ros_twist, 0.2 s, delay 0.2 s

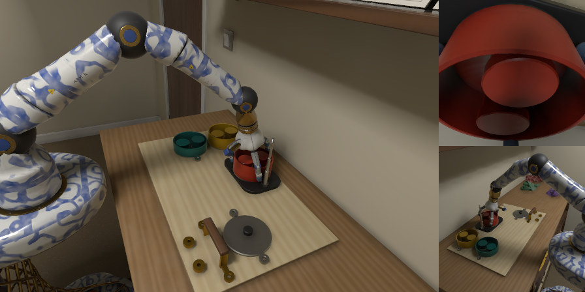R 688 -48 62, 29 7 -96, 26 95 14, 127, tips 0 -73 147, 62 34 147, -62 34 147. Base. Camera 242 -639 589, 39 74 -54, 90 -44 5

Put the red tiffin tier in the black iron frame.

twist: {linear: {x: 0.000, y: 0.001, z: -0.008}, angular: {x: 0.00, y: 0.00, z: 0.00}}
gripper: {position: 0.129}
thumb: {thumb_x: -0.015, thumb_y: -0.091, thumb_z: -0.012}
index: {index_x: 0.130, index_y: 0.076, index_z: -0.010}
middle: {middle_x: -0.104, middle_y: 0.061, middle_z: -0.014}
cmd_vel: {linear: {x: 0.000, y: 0.000}, angular: {z: 0.00}}
